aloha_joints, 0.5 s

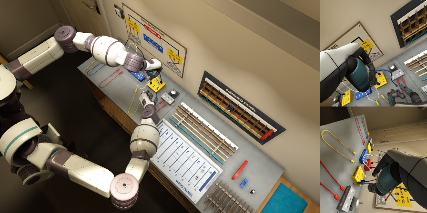R joints 128 74 -124 111 -31 13 57, 728 -308 154, 74 10 -66, -1 99 14, 14, tips 21 34 153, 23 83 155, 8 54 93. L joints 119 -2 -83 76 58 -90 76, 772 -284 328, -1 0 -100, -100 0 1, 0, tips 24 -50 134, 28 -65 135, 9 -56 79. Torso joints 470. Base. Camera 286 -821 1421, 30 31 -90, 70 -71 -1
[2.081, -0.039, -1.448, 1.325, 1.007, -1.571, 1.332, 0.00, 0.024, -0.050, 0.134, 0.028, -0.065, 0.135, 0.009, -0.056, 0.079, 2.232, 1.286, -2.169, 1.929, -0.540, 0.222, 0.992, 0.12, 0.021, 0.034, 0.153, 0.023, 0.083, 0.155, 0.008, 0.054, 0.093, 0.470, 0.000, 0.000, 0.000]

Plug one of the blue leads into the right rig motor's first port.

[2.081, -0.040, -1.449, 1.323, 1.007, -1.571, 1.331, 0.00, 0.026, -0.064, 0.126, 0.031, -0.053, 0.128, 0.009, -0.056, 0.079, 2.130, 1.291, -2.076, 1.908, -0.482, 0.234, 0.915, 0.12, 0.021, 0.033, 0.153, 0.023, 0.083, 0.155, 0.008, 0.054, 0.093, 0.470, 0.000, 0.000, 0.000]
